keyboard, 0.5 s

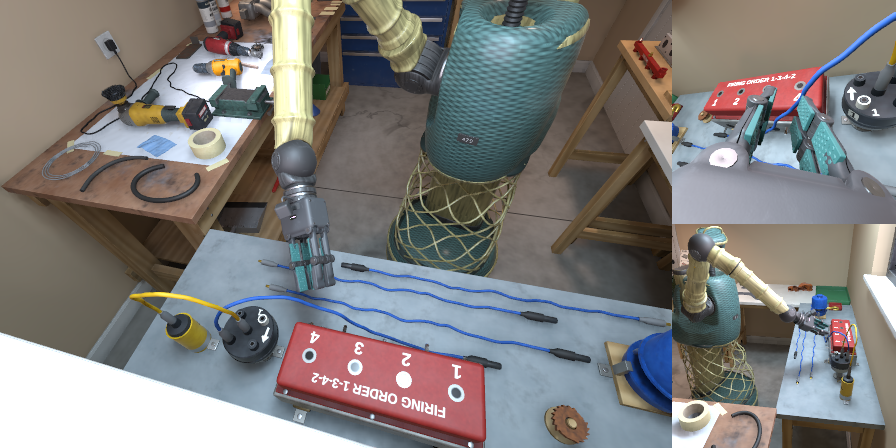R -79 509 270, 14 49 -86, -80 56 19, 30. Base. Camera 1536, -6 79 61, 100 8 0

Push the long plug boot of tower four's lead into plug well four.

> d105 f4 s19 i13 e14 l6
